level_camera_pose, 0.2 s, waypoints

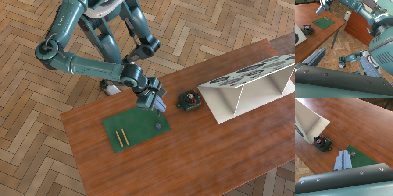R 103 931 393, 55 81 -19, -32 0 -95, 2. L 255 776 883, -68 54 -49, -66 -18 73, 110. Base. Camera 1918, 5 91 42, 100 -5 0
R526733348555581481468500405002 L564694471432554451434482573110 B500500500

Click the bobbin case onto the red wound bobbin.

R531733353558581490484500401000
